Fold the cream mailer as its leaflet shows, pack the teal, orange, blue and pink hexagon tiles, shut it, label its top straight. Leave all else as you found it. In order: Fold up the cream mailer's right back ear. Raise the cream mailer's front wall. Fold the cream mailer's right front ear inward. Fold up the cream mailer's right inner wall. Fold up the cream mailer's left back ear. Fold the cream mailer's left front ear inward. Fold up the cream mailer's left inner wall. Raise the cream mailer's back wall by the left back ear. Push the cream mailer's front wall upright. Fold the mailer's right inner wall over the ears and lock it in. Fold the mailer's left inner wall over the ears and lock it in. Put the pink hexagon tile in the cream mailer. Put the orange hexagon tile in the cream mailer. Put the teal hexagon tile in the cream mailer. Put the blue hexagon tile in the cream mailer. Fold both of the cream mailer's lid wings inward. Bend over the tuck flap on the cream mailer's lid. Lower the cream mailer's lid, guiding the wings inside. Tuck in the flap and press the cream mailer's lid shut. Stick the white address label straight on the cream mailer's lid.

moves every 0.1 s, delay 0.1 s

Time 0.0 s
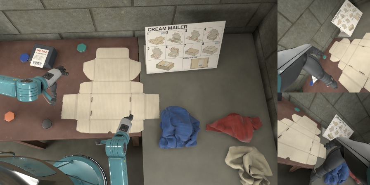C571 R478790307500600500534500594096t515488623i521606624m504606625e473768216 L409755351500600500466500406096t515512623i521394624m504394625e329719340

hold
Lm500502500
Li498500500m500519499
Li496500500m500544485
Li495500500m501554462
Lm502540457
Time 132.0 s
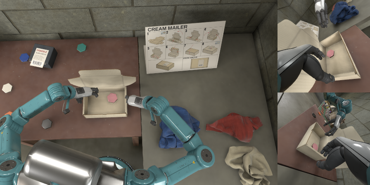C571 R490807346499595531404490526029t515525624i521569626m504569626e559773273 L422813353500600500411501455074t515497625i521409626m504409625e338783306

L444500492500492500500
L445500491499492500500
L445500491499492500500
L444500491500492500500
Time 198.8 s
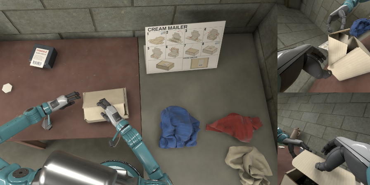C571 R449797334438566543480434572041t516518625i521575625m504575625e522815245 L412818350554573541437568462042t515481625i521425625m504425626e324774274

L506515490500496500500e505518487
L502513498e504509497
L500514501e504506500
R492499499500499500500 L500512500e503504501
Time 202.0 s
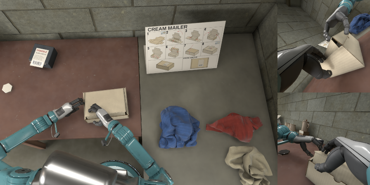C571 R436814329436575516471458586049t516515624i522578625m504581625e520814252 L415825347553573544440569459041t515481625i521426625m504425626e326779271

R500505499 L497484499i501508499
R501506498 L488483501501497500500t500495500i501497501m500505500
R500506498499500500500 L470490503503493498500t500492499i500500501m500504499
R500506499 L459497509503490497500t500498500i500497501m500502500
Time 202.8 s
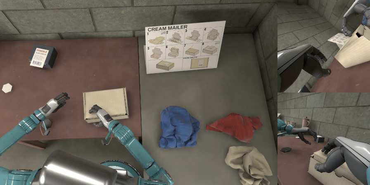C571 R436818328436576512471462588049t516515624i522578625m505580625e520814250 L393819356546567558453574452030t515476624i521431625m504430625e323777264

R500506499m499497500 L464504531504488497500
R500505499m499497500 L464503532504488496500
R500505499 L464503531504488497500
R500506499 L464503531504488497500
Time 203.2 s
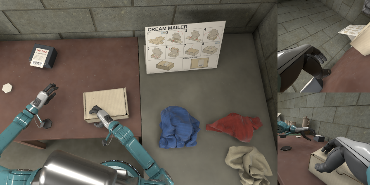C571 R436820328436576512471462588049t516515624i522578625m504579625e521814250 L377820370539561569465579450032t515477624i521431625m504430625e326781266

R500506500 L464503532504488497500
R500504500 L464503532504488497500
Rm500498500 L464504531504488497500
L464504531504488496500
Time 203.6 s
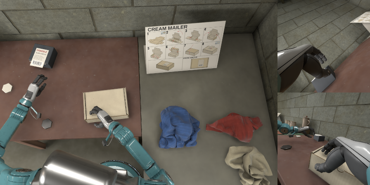C571 R436822328436576512471462588048t516515624i522578625m504579625e521814249 L363821382530556577476583449032t515477624i521431625m504430625e330785271

L464503532504488497500
L473502525503491498500
L487501512502495499500
Rm500499500
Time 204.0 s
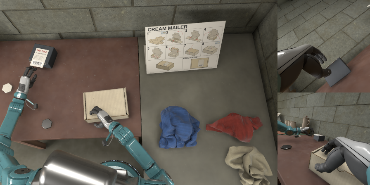C571 R436822328436576512471462588048t516515624i522578625m504579625e521814249 L349822395521550584488586451032t515477624i521431625m504430625e338788281

hold
Rm501499500
R500498500 L501501506t500499500m500501500
R500494500 L504500516t500493499i500504500m500502500
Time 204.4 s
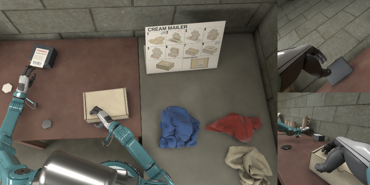C571 R436822328437576512471462588048t516515624i522578625m505579625e521814249 L348822396519550585489587452032t515477624i521431625m504430625e339788282

R500486501t500499500i500501500m500501500 L505500521t500499500i500501500
R500479501t499499500m499502500 L505500520t500497500i500503500m500505500
R503480503501498498500t499505501i500496501m499496501 L504500515t500498500i500503500
R510488509501494494500 L502500509t500497500m500505500
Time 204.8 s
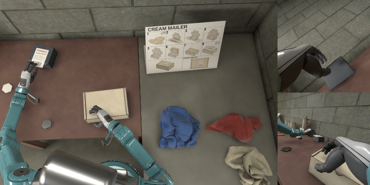C571 R436816328437576512471462588049t516515624i522579625m504579625e521814252 L349822404519549585489587452025t515473624i521433625m504434625e346787292

R515495513502491492500t499505500i500495500m500495500 L501500505t500497500i500503500m500505500
R517498515502490492500t500505500i500494500m500494500 Li500504500m500505500
R516498514502491492500t500503499i500497499m500498499 Lt500497500m500505500
R516498514502491491500t501513498i499492499m500496499 Li500504500m500505500
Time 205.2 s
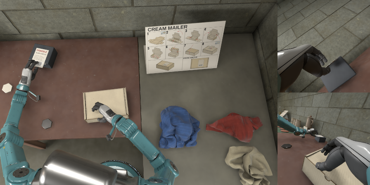C571 R443814333445583507456464582035t515521625i522572625m504572625e530808265 L350822406519550585489587452016t516470624i521438625m504440625e347787293

R516498514502490491500t499500500i499500500m500499500 L500500500t500497500i500504500m500505500
R517498514502490491500t500508498i500494499m500496499 Lt500497500i500504500m500505500
R517498514502490492500t499496501i500502501m500500501 L500499499i500504500m500505500
R516498514502491492500t500497501 L499496497t499497500i500504500m500504500
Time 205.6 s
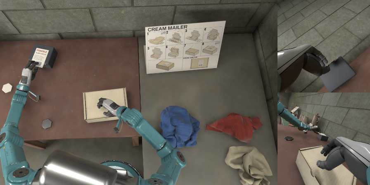C571 R450813339455590502440468573024t515528623i521567625m504569625e537800275 L350822406519550585489587452007t516466624i521442625m504446625e347787293

R516498514502491492500 L498490494t499497501i500504501m500503500
R516498514502490491500i500501500 L497484489t500497501i500504501
R516498514502490491500 L497475486t500495500i500505500
R516498514502491491500 L497466485t500494500
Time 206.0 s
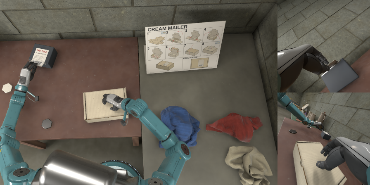C571 R458812345467594499426475563031t515524624i521570626m504570626e540793283 L349817403519550585489587451000t515463625i521447626m504449625e339786285

R516497514502491492500 L497462487t500494498i499505498m500502499
R516497514502490492500 L498464489t502483493i499512495m500505497e479486482
R516498514502490491500 L499471492t503477490i498516493m501507496e485488487
R516499513502491491500 L500480495t504470485i497521489m501509495
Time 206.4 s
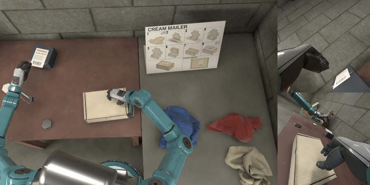C571 R465812351479598498416483551031t515524625i521570626m504570626e541786289 L348802397519550585489587451000t515457623i522450625m504451624e330781276

R516499513502491491500 L499488497i496519489
R516499513502491491500 L499493498t503480490i496515492m500506496
R515498514502491491500 L500496499t502488494i498509496m499503498
R515498514502490492500 L500498499t501497498i499504498m499500500
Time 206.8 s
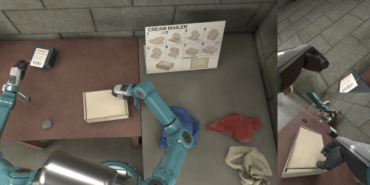C571 R473811356492600499408493538031t515524625i521570626m504570626e540780295 L348797396519550585489587452000t514454623i522451625m505451624e329780275

R512498510501492494500 Lt500503500i500501500m499498501
R506499505 Li500501500
Li500501500
hold
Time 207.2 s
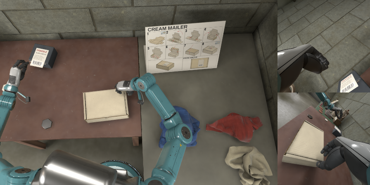C571 R477810360499600500405500530031t515524625i521570626m504570626e539777298 L348797396519550585489587452000t514458623i522449626m503450625e328780275

hold
L499513500t501501500i500499500m500499500
L499526499t500507501i500493501m500493501
R500500500500500499500 L500533500t500514501i501487501m500486501
L500534501t500514501i500487500m501487500
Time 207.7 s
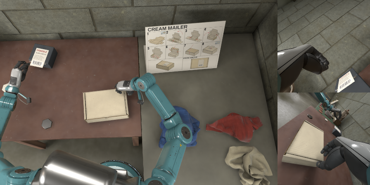C571 R477811360500600500405500530031t515524625i521570626m504570626e539777298 L348804396519549585489587452002t514462623i522446626m503445625e331783276

R500500500 L500534502i499489500m501490500
L501532503t501504500i499494499
L501527505m500498500
L502521507t501500501i499500500
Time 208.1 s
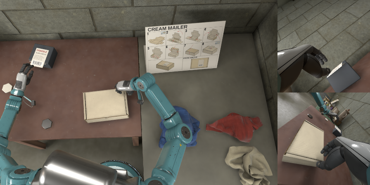C571 R477810360500600500405500530031t515524625i521570626m504570626e538777298 L348816397520549585489587452025t514473624i522433626m504433626e336786280

L503512511i499500500
L504506514t501498501i499502500m500502500
L503502516t501496499i500504499
L503501517t501491498i500507499m500504499
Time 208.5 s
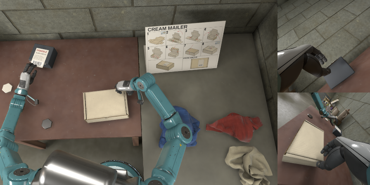C571 R477811360500600500405500530031t515524625i521570626m504570626e538777298 L349822401520549585489587452025t515473625i521434626m504433625e342788287

L503500514t500495500i500505500m500505500
L502500510i500504500m500505500
L501500505t499498500i500504500m500505500
L500500502t500496500i500504500m500505500
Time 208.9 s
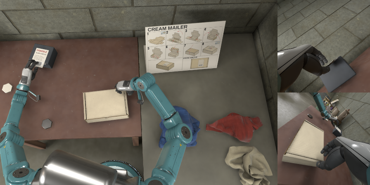C571 R477811360500600500405500530031t515524625i521570626m504570626e538777298 L350822407519549585489587452013t515467624i521440625m504439625e348786295

Lt500496500i500504500m500505500
Lt500496500i500504500m500505500
Lt500496500i500505500m500505500
Lt500496500i500505500m500505500
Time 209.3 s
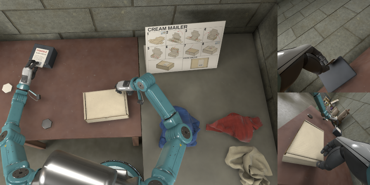C571 R477811360500600500405500530031t515524625i521570626m504570626e538777298 L350822407519550585489587452002t515462624i521445625m504446625e349786295

Lt500495500i500503500m500501500
Lt501489496i499507497m500504498
Lt502478490i499514493m501507495
Lt504470484i498520489m501511493
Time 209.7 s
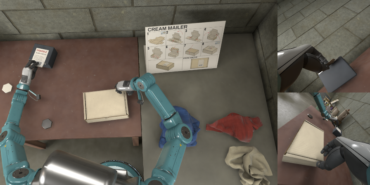C571 R477811360500600500405500530031t515524625i521570626m504570626e539777298 L350822407519549585489587452000t515460624i521448626m504447626e349786295

hold
L500499499t503473486
L501498500
L501495500
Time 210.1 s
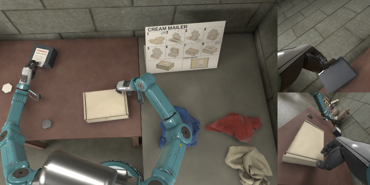C571 R477811360500600500405500530031t515524625i521570626m504570626e538777298 L350822408519549585489587452000t516458623i522448625m505448625e348786295

L500493500
L500490501
L501489501
L500492500
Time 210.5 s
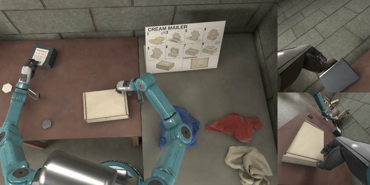C571 R477811360500600500405500530031t515524625i521570626m504570626e538777298 L350819408519550585489587452000t516458623i522448625m505448625e347785294

hold
hold
hold
hold
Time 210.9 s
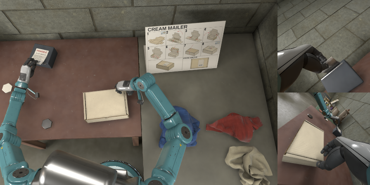C571 R477811360500600500405500530031t515524625i521570626m504570626e538777298 L350817408519550585489587452000t516457623i522448625m505448625e345785293

L501494502
L501488503
L501485504
L500485504
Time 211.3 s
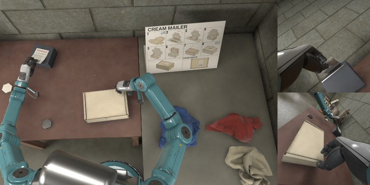C571 R477811360500600500405500530031t515524625i521570626m504570626e538777298 L351814409519550585489587452000t516457623i522448625m505448625e343784293

L500483505
L501483504
L500483501
L500483499
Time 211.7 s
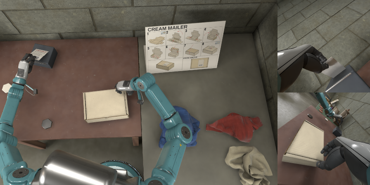C571 R477811360500600500405500530031t515524625i521570626m504570626e538777298 L351807411519550585489587452000t516457623i522448625m505448625e341782292

L500484497
L499484495
L499486494
L498489494
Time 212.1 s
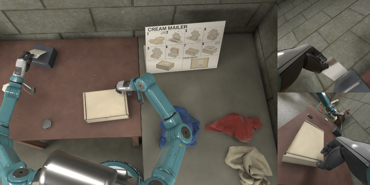C571 R477811360500600500405500530031t515524625i521570626m504570626e538777298 L351800409519550585489587452000t516457623i522448625m505448625e336780288

L499492496
L499495497t504475487i497520490
hold
L500499499
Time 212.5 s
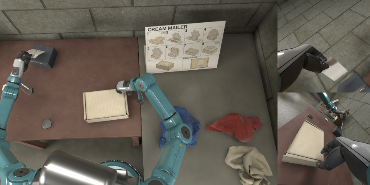C571 R477811360500600500405500530031t515524625i521570626m504570626e538777298 L350797407519550585489587452000t516457623i522448625m505448625e335780286

L500499500
hold
hold
B496500500
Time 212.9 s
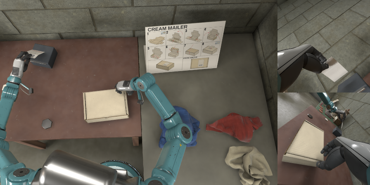C571 R477811360500600500405500530031t515524625i521570626m504570626e538777298 L350797407519550585489587452000t516458623i521448625m505448625e335780286

B485500500
B473500500
B469500500
B478500500
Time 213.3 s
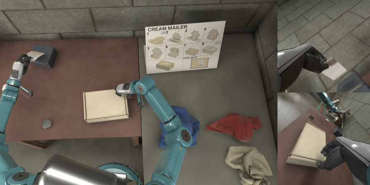C571 R476811352500600500405500530031t515524625i521570626m504570626e538777288 L350797399519550585489587452000t516458623i521448625m505448625e334780276

hold
hold
hold
hold
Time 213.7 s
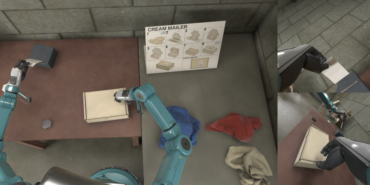C571 R476811349500600500405500530031t515524625i521570626m504570626e538777286 L349797396519550585489587451000t516458623i521449625m505448625e334780275

hold
hold
hold
Le498496501
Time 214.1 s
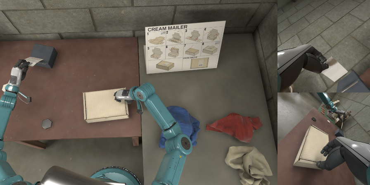C571 R476811348500600500405500530031t515524625i521570626m504570626e538777286 L349797396519550585489587452000t516458623i521449625m505448625e334780275

Le496492502
Le495490503
Le494489503
L500500500e495488503
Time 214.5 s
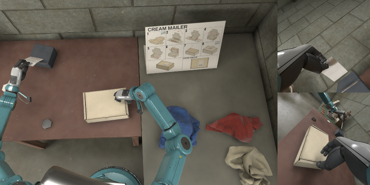C571 R476811348500600500405500530031t515524625i521570626m504570626e537777286 L349797396519549585489587452000t516458623i521449625m505448625e332776276

Le495488504
Le496487504
Le496487505
L511500494500499500500
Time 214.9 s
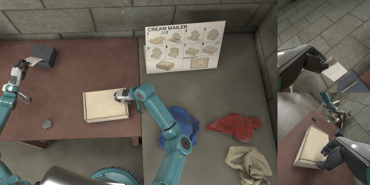C571 R476811348500600500405500530031t515524625i521570626m504570626e537777286 L349797396519550585489587452000t516458623i521449625m505448625e330772277

L529501485500497500500e495510485
L542501479500496500500i498521489
L544500478500496500500
L544501478500496500500
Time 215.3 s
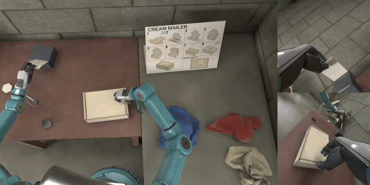C571 R476811348500600500405500530031t515524625i521570626m504570626e538777286 L360797391516549585491587451000t516458623i521449625m505448625e329775272

L543501478500496501500e503509495
L543502478500496501500e505507499
L544502478500496500500
L544502478500496500500
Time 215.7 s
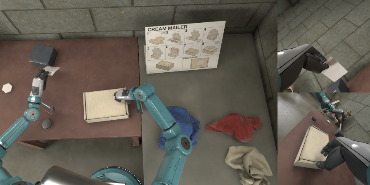C571 R476810348500600500405500530031t515524625i521570626m504570626e537777286 L380797380510549586494587451000t515457623i521448625m505448625e332781269

L544502478499496500500
L544501478500496500500
L544501478500496501500
L543501478500496501500
